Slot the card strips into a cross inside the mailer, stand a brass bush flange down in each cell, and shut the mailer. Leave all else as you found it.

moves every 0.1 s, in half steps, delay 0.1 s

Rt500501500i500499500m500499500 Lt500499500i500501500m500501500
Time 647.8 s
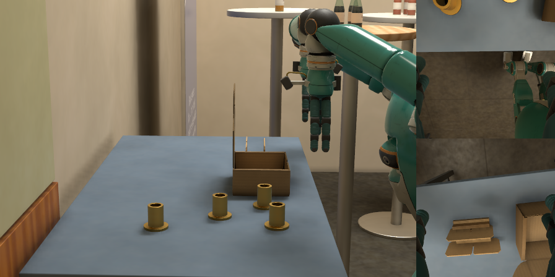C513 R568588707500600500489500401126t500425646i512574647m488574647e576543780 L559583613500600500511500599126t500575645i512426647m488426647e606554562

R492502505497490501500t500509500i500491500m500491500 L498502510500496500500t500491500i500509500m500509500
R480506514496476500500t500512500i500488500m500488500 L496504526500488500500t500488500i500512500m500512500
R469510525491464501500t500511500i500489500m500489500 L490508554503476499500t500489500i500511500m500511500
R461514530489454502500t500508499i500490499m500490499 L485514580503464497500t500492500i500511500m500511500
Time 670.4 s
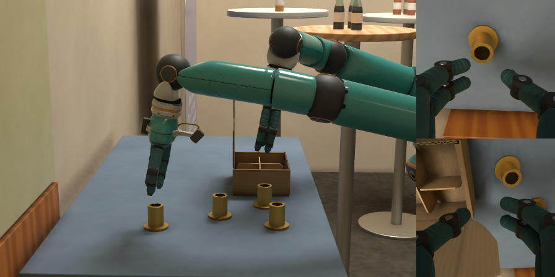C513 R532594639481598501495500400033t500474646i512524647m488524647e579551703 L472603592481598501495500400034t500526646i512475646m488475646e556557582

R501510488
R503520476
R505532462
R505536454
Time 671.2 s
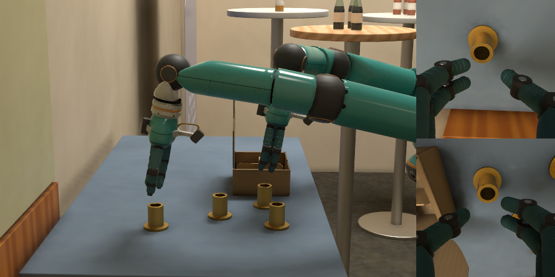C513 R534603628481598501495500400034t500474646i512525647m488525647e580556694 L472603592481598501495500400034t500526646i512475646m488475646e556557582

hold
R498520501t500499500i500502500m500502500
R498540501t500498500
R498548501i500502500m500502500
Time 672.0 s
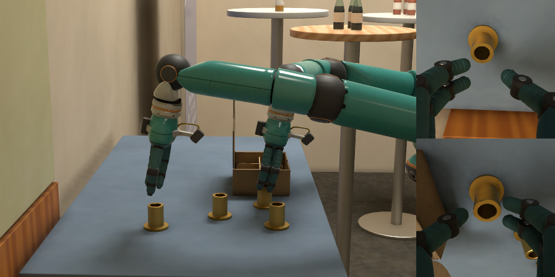C513 R533614628481598501495500400038t500472646i512527647m488527647e578562695 L472603592481598501495500400034t500526646i512475646m488475646e556557582

R500504500
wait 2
Rt500505500i500496500m500495500
Ri500495500
Rt500505500i500495500m500495500
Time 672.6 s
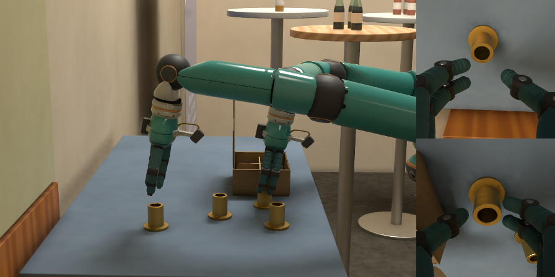C513 R533615628481598501495500400037t500473646i512527647m488526647e577563695 L472603592481598501495500400034t500526646i512475646m488475646e556557582

Rt500505500i500495500m500495500
Rt500505500i500495500m500495500
Rt500501500i500499500m500499500
Rt500506498i500495498m500495498
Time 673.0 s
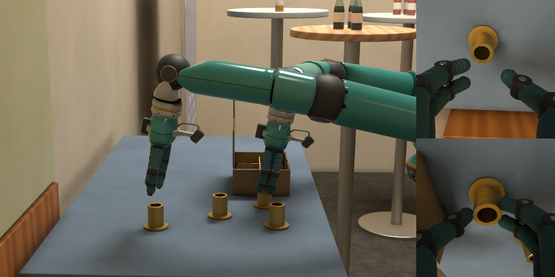C513 R533615628481598501495500400027t500478646i512522647m488522647e577563695 L472603592481598501495500400034t500526646i512475646m488475646e556557582

R500500500t500512495i500491496m500490496
R500498500t500517493i500487495m500487495
R500484500i500488496m500488496e504484499
R499466502m500488496
R494444515i500488496
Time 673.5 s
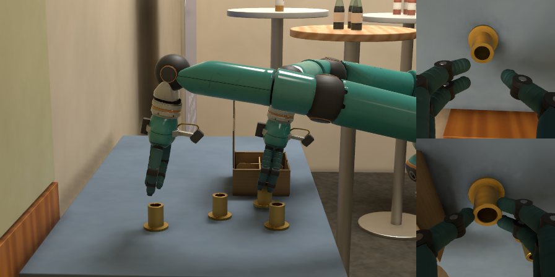C513 R533613628481598501495500400023t500480645i512520646m488520646e578562695 L472604592481598501495500400034t500526646i512475646m488475646e556557582

R490428528
R484422547
R480424561
R482428570
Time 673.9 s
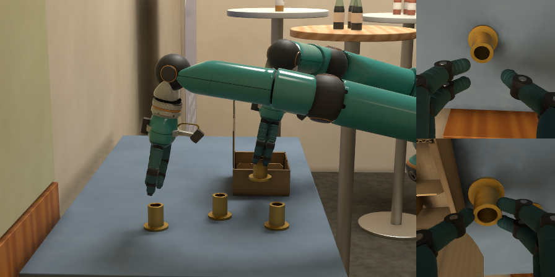C513 R530599636480598501495500400023t500480645i512520646m488520646e579555698 L472603592481598501495500400034t500526646i512475646m488475646e556557582

R488438578e504466557
R493452588500498500500e503474574
R497468595e502486584
R500492598e503502590
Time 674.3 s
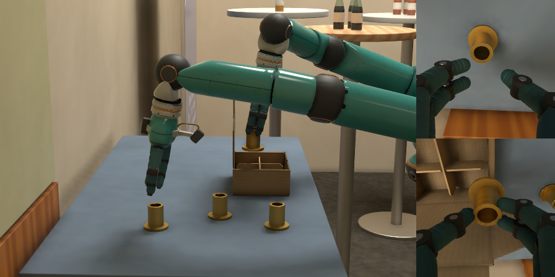C513 R527587653480598501496500400023t500480645i512520646m488520646e579549711 L472603592481598501495500400034t500526646i512475646m488475646e556557582

R501512596e506512593
R499532587501500498500e507520583
R497538574e507522569
R497534551e507518548
